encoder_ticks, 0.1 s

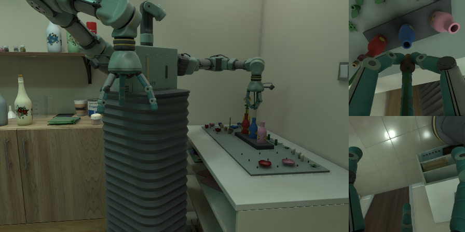R joints -17 125 11 111 -85 84 90, 388 -427 342, 0 0 -100, 0 100 0, 142, tips 0 -82 147, 71 41 147, -71 41 147. L joints 66 93 -68 104 -123 107 -53, 331 560 222, 0 0 -100, 87 -50 0, 9, tips 0 14 145, 10 -6 145, -10 -6 144. Torso joints 394. Base. Camera 973 -897 451, -64 74 -19, 76 65 1
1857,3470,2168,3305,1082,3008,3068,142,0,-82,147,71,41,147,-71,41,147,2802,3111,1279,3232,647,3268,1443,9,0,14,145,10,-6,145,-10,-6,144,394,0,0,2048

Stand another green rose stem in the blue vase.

1857,3470,2168,3305,1082,3008,3068,142,0,-82,147,71,41,147,-71,41,147,2778,3109,1249,3226,669,3196,1472,0,0,8,142,5,3,140,-8,-4,143,394,0,0,2048
